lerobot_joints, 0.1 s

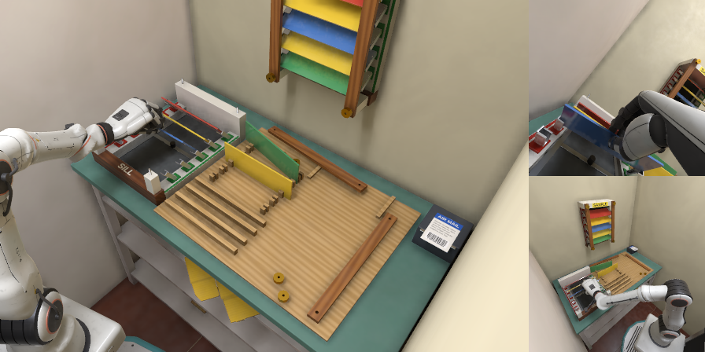R joints -24 8 121 -128 48 120, 716 128 134, 60 -17 -78, 76 -18 63, 0, tips 20 56 176, 33 76 177, 8 76 177, -14 61 79, -31 60 72. Torso joints 348. Base. Camera -129 -638 1034, 64 28 -72, 42 -91 2
{"j1.pos": -23.7, "j2.pos": 7.9, "j3.pos": 121.0, "j4.pos": -128.3, "j5.pos": 48.4, "j6.pos": 120.1, "grip.pos": 0, "thumb_x.pos": 20.3, "thumb_y.pos": 56.0, "thumb_z.pos": 176.4, "index_x.pos": 33.3, "index_y.pos": 75.8, "index_z.pos": 177.3, "middle_x.pos": 7.9, "middle_y.pos": 76.1, "middle_z.pos": 177.4, "ring_x.pos": -14.0, "ring_y.pos": 61.1, "ring_z.pos": 78.9, "little_x.pos": -31.1, "little_y.pos": 59.7, "little_z.pos": 71.9, "t1.pos": 347.6, "forward.pos": 0.0, "left.pos": 0.0, "turn_left.pos": 0.0}

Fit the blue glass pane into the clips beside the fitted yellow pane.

{"j1.pos": -23.0, "j2.pos": 10.7, "j3.pos": 121.6, "j4.pos": -134.5, "j5.pos": 51.3, "j6.pos": 125.3, "grip.pos": 0, "thumb_x.pos": 23.2, "thumb_y.pos": 92.0, "thumb_z.pos": 160.4, "index_x.pos": 29.5, "index_y.pos": 59.1, "index_z.pos": 169.8, "middle_x.pos": 7.2, "middle_y.pos": 59.1, "middle_z.pos": 169.0, "ring_x.pos": -14.2, "ring_y.pos": 61.5, "ring_z.pos": 78.6, "little_x.pos": -30.4, "little_y.pos": 58.9, "little_z.pos": 72.3, "t1.pos": 347.1, "forward.pos": 0.0, "left.pos": 0.0, "turn_left.pos": 0.0}
